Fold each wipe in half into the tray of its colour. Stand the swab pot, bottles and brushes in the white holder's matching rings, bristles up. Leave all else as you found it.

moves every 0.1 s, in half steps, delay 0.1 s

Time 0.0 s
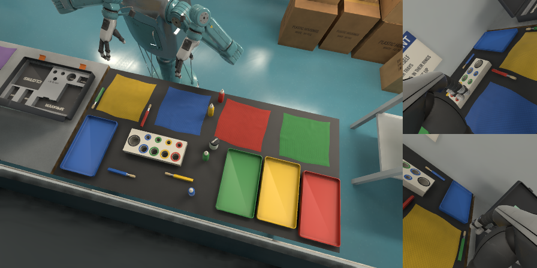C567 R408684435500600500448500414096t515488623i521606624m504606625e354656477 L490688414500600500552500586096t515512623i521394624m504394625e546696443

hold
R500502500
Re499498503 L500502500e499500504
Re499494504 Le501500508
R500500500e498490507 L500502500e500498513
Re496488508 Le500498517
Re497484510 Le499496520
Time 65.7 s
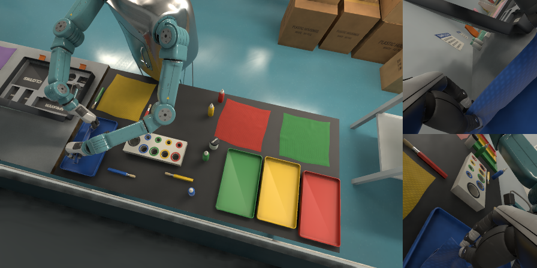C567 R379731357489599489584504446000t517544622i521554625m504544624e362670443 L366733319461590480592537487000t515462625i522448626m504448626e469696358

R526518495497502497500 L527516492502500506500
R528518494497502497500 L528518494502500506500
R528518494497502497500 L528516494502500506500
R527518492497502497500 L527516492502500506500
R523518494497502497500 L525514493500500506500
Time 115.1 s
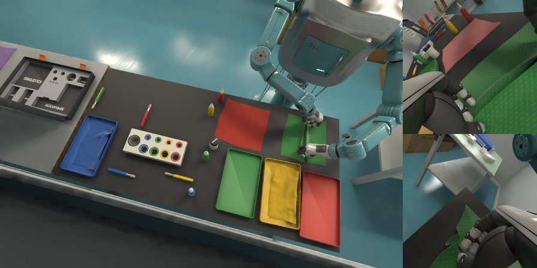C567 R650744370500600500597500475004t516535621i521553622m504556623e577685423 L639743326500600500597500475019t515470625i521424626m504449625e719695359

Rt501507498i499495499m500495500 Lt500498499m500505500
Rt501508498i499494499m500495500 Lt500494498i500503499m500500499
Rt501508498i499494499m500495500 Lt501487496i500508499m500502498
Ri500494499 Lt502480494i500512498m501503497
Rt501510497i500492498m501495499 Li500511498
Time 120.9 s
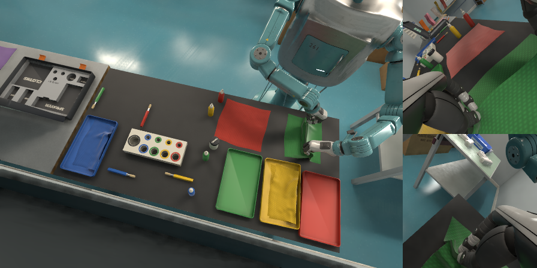C567 R650734369500600500597500475000t515536624i521546624m505546625e575681422 L639734327500600500597500474000t518453622i521439623m504454625e720692357

R500450500 L500448500
R500446500 L499446498
R500446500 L500448500
R500448500 L500448500
R500448500 L500446500
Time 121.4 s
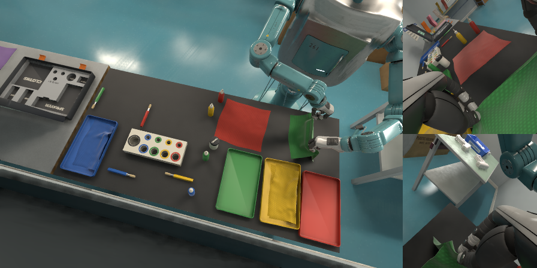C567 R650719369500600500597500475000t515536624i521546624m505546625e573672420 L639719327500600500597500475000t518453622i521439623m504454625e720687354

R500448500 L500446500e499472485
R500448500 L500448500
R500454500 L500456500
R500462500 L500462500
R500472500 L500472500
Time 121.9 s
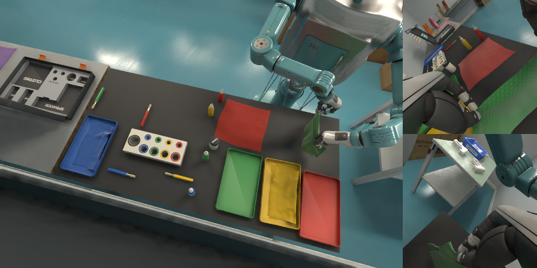C567 R650706369500600500597500475000t515536624i521546624m505546625e573666418 L639706327500600500597500475000t518453622i521439623m504454625e720681351

R500480500 L500480500
R500490500e499488498
hold
L500500500
hold
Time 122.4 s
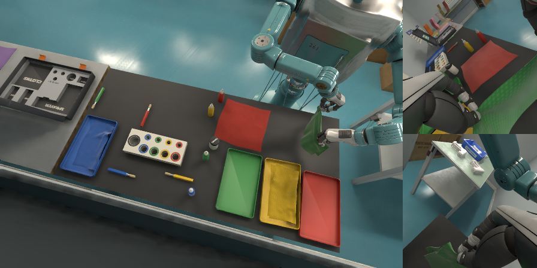C567 R650702369500600500597500475000t515536624i521546624m505546625e572664418 L639702327500600500597500475000t518453622i521439623m504454625e719680350

hold
hold
B502498500
B508494500
B517488500
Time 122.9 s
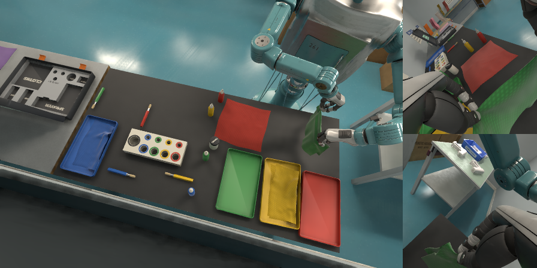C567 R650702369500600500597500475000t515536624i521546624m505546625e572664418 L639702327500600500597500475000t518453622i521439623m504454625e719680350

B526481500
B533475499
R497500499 B540470499
B545466500
B548463500
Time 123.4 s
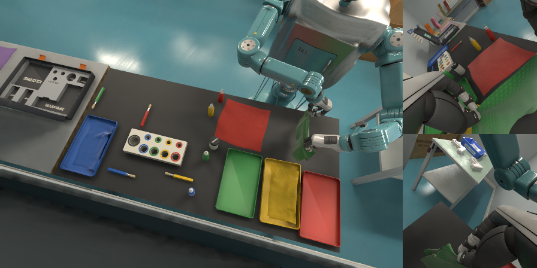C567 R632702362500600500597500475000t515536624i521546624m505546625e555664411 L621702320500600500597500474000t518453622i521439623m504454625e701680343

B551461499
B552461499
B551462500
B549463500
B545466499
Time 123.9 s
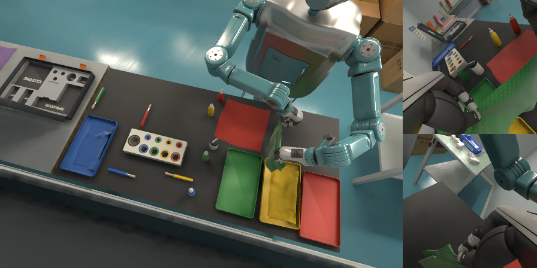C567 R599702349500600500597500474000t515536624i521546624m505546625e522664398 L588702307500600500597500474000t518453622i521439623m504454625e668680330

L500500500 B540469499
B534474500
B527480500
B519486500
B510492500
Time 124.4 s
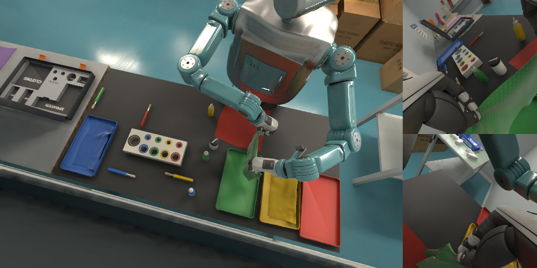C567 R574702339500600500597500474000t515536624i521546624m505546625e497664389 L563703297500600500597500474000t518453622i521439623m504454625e643680320

hold
hold
hold
hold
hold
